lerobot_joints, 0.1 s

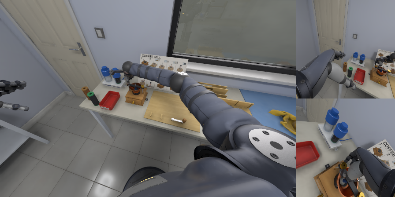R joints 75 18 -80 55 46 -61 54, 745 -137 160, 0 0 -100, 99 -15 0, 15, tips 17 26 124, 15 68 126, 7 45 70, -10 42 61, -21 41 56. L joints 21 55 9 115 79 -62 39, 542 296 401, 28 -70 -65, -95 -12 -28, 96, tips 15 12 123, 21 -106 124, 4 -106 125, -13 -107 122, -28 -104 102. Torso joints 783. Base. Head -24 49. Camera 122 -31 672, 60 -27 -75, -41 -91 0
{"right_j1.pos": 74.7, "right_j2.pos": 17.5, "right_j3.pos": -79.9, "right_j4.pos": 55.0, "right_j5.pos": 45.7, "right_j6.pos": -61.5, "right_j7.pos": 53.8, "right_grip.pos": 16, "right_thumb_x.pos": 17.2, "right_thumb_y.pos": 26.3, "right_thumb_z.pos": 123.9, "right_index_x.pos": 14.7, "right_index_y.pos": 68.2, "right_index_z.pos": 125.8, "right_middle_x.pos": 6.9, "right_middle_y.pos": 45.2, "right_middle_z.pos": 69.5, "right_ring_x.pos": -9.8, "right_ring_y.pos": 42.0, "right_ring_z.pos": 61.4, "right_little_x.pos": -21.1, "right_little_y.pos": 40.8, "right_little_z.pos": 55.7, "left_j1.pos": 20.8, "left_j2.pos": 54.6, "left_j3.pos": 8.5, "left_j4.pos": 114.6, "left_j5.pos": 78.9, "left_j6.pos": -61.8, "left_j7.pos": 38.9, "left_grip.pos": 100, "left_thumb_x.pos": 15.0, "left_thumb_y.pos": 12.0, "left_thumb_z.pos": 123.1, "left_index_x.pos": 21.1, "left_index_y.pos": -105.6, "left_index_z.pos": 124.2, "left_middle_x.pos": 4.0, "left_middle_y.pos": -106.2, "left_middle_z.pos": 125.3, "left_ring_x.pos": -12.6, "left_ring_y.pos": -106.9, "left_ring_z.pos": 121.5, "left_little_x.pos": -28.1, "left_little_y.pos": -104.4, "left_little_z.pos": 102.2, "t1.pos": 783.3, "forward.pos": 0.0, "left.pos": 0.0, "turn_left.pos": 0.0, "pan.pos": -23.9, "tilt.pos": 48.9}

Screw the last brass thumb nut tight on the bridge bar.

{"right_j1.pos": 74.7, "right_j2.pos": 17.5, "right_j3.pos": -79.9, "right_j4.pos": 54.9, "right_j5.pos": 45.7, "right_j6.pos": -61.5, "right_j7.pos": 53.8, "right_grip.pos": 15, "right_thumb_x.pos": 3.4, "right_thumb_y.pos": 27.9, "right_thumb_z.pos": 123.9, "right_index_x.pos": 26.5, "right_index_y.pos": 65.6, "right_index_z.pos": 125.8, "right_middle_x.pos": 6.9, "right_middle_y.pos": 45.1, "right_middle_z.pos": 69.2, "right_ring_x.pos": -9.8, "right_ring_y.pos": 42.0, "right_ring_z.pos": 61.4, "right_little_x.pos": -21.1, "right_little_y.pos": 40.8, "right_little_z.pos": 55.4, "left_j1.pos": 20.8, "left_j2.pos": 54.6, "left_j3.pos": 8.5, "left_j4.pos": 114.6, "left_j5.pos": 78.8, "left_j6.pos": -61.8, "left_j7.pos": 38.9, "left_grip.pos": 100, "left_thumb_x.pos": 15.0, "left_thumb_y.pos": 12.0, "left_thumb_z.pos": 123.1, "left_index_x.pos": 21.1, "left_index_y.pos": -105.6, "left_index_z.pos": 124.2, "left_middle_x.pos": 4.0, "left_middle_y.pos": -106.2, "left_middle_z.pos": 125.3, "left_ring_x.pos": -12.6, "left_ring_y.pos": -106.9, "left_ring_z.pos": 121.5, "left_little_x.pos": -28.2, "left_little_y.pos": -104.4, "left_little_z.pos": 102.2, "t1.pos": 783.3, "forward.pos": 0.1, "left.pos": 0.0, "turn_left.pos": 0.0, "pan.pos": -23.9, "tilt.pos": 48.9}
